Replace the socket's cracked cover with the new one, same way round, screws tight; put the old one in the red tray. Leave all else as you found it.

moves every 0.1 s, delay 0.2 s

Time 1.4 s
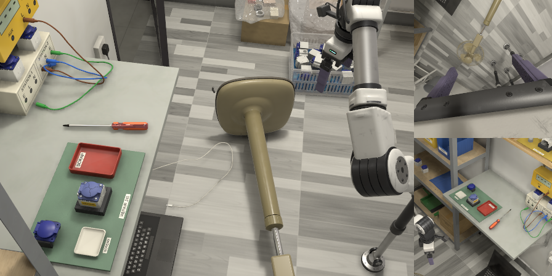C552 R576710463495600500567503574110e584694383

hold
R500499500
R500495500e500495500
R500490500e500489500
R500484500e500484500
R500480500e500481500
R500476500e501477501
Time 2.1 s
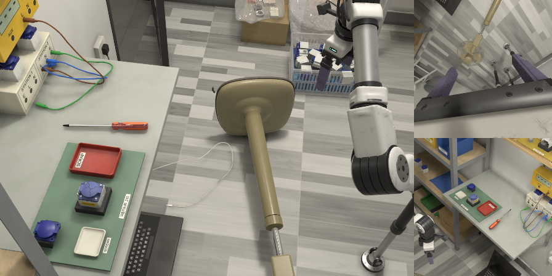C552 R576707463495600500567503574110e584690383

R501473500e501476501
R500474500e501476501
R500477500e500478500
R500479500e500478500
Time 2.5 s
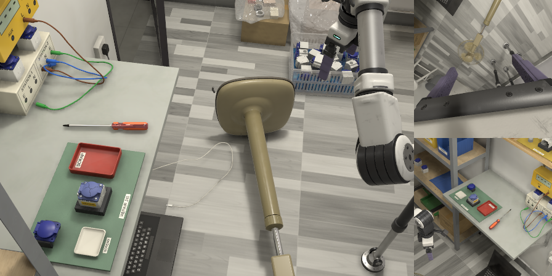C552 R576698463495600500567503574110e584683383

R500479500e500478500
R500479500e500479500
R500480500e500480500
R500481500e500480500
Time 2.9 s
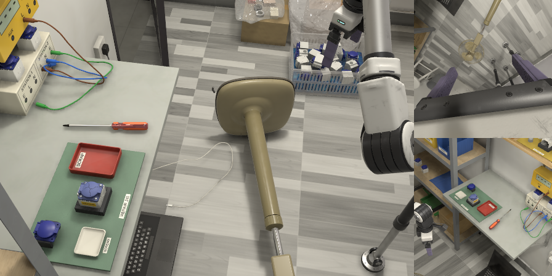C552 R576687463495600500567503574110e584672384

R500479500e500479500
R500479500e500479500
R500480500e499480500
R500480500e500479500
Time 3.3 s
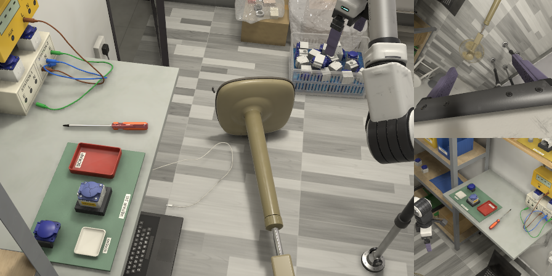C552 R576680463495600500567503574110e584665384

R500480500e500479500
R500479500e500479500
R500479500e500479500
R500479500e500479500
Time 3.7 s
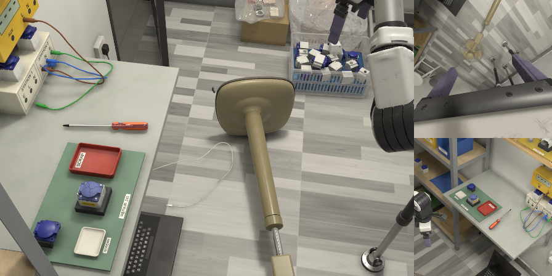C552 R576670463495600500567503574110e584655383

R500479500e500479500
R500479500e500479500
R500479500e500479500
R500480500e500479500
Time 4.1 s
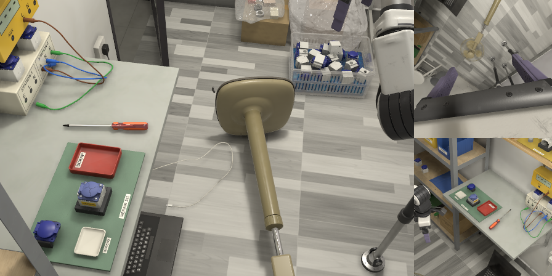C552 R576663463495600500567503574110e584648383

R500481500e499480499
R500484500e499481498
R500488500e499485498
R500494500
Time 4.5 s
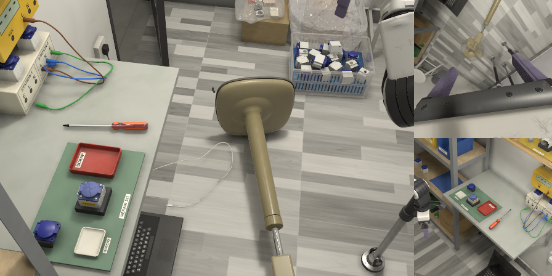C552 R576654463495600500567503574110e584640383

hold
hold
hold
R500499500
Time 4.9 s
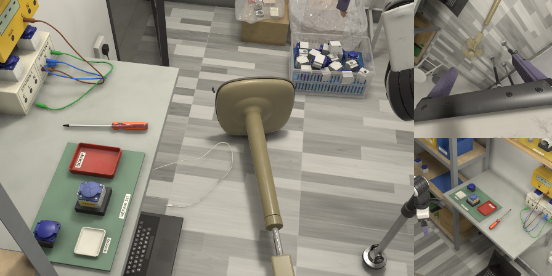C552 R576651463495600500567503574110e584636383

B501498501
B503494503
B507488507
B510482510
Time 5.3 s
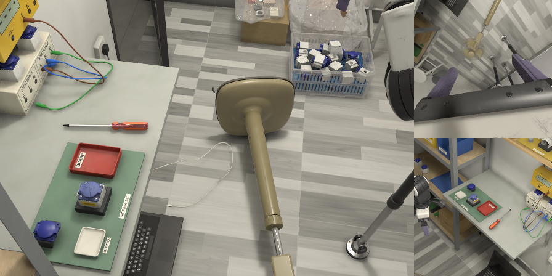C552 R576651463495600500567503574110e583636383

B513476514
B516471517
B519467519
B521463521
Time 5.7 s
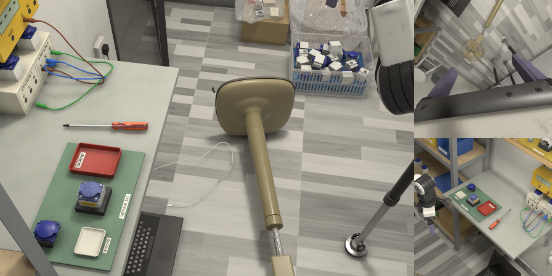C552 R570651466495600500564503576110e581636386

B523460523
B524458525
B525457525
B525456525
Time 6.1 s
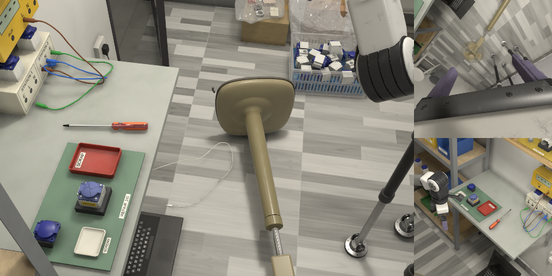C552 R558651473495600500560503580110e574636393

B525457525
B524459524
B523461523
B521464521
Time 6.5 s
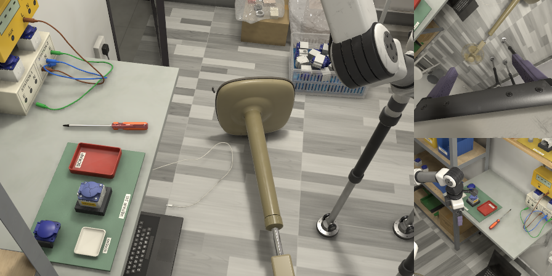C552 R541651480495600499553503585110e563636402

B518467519
B515472516
B513477513
B510483510
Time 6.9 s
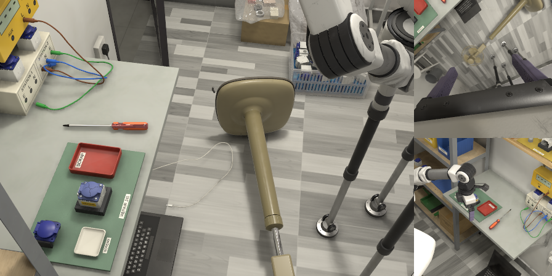C552 R530651483495600499549503587110e557636407

B506489507
hold
hold
hold
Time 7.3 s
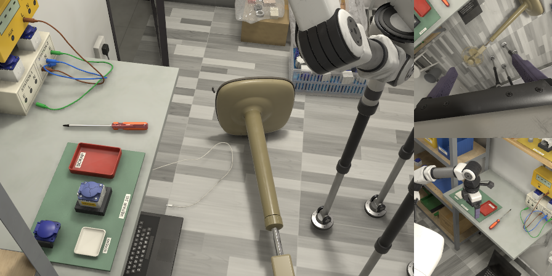C552 R525651485495600499546503589110e552636410

hold
hold
hold
hold
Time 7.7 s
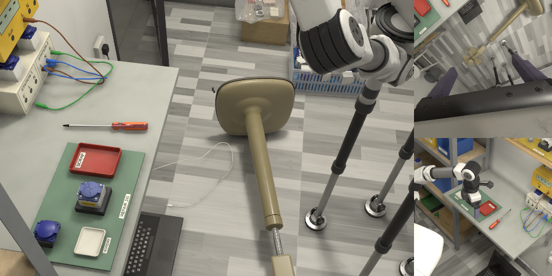C552 R525651485495600499546503589110e553636409

hold
R499501501
R498503502502501500500
R496505505504502499500e498504498
R493508508506503498500e499504497
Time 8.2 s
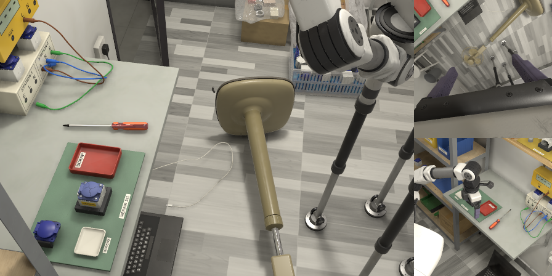C552 R525651485495600499546503589110e553636410

R490512511508505498500e498506496
R488515514510506498500e496510494
R485517516512506499500e496512493
R483519519514507499500e496513492
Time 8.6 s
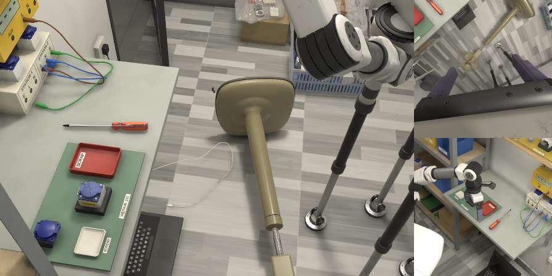C552 R521656490498599510552492585110e551639408

R481520521516507499500e495516490
R479521523518508500500e495518490
R476522524520508501500e495521488
R474522525522507503500e495523488
